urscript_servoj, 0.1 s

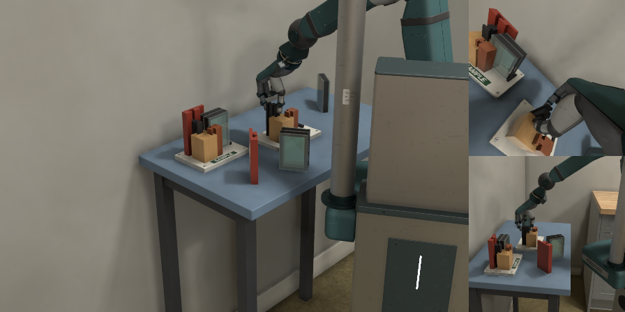R joints -58 4 120 24 -3, 298 405 101, -3 -9 -100, 50 86 -9, 18, tips 14 24 124, 15 68 125, 7 45 63. Torso joints 491. Base. Camera -1336 50 781, 86 24 -44, 26 -96 -2
servoj([-1.0098, 0.0778, 2.0993, 0.4112, -0.0461])
rq_move(208)
set_thumb([0.014, 0.024, 0.124])
set_index([0.015, 0.068, 0.125])
set_middle([0.007, 0.045, 0.063])
set_torso([0.491])
set_base([0.000, 0.000, 0.0000])

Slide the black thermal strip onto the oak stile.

servoj([-1.0107, 0.0792, 2.0981, 0.4130, -0.0452])
rq_move(205)
set_thumb([0.014, 0.022, 0.124])
set_index([0.015, 0.071, 0.125])
set_base([0.000, 0.000, -0.0003])
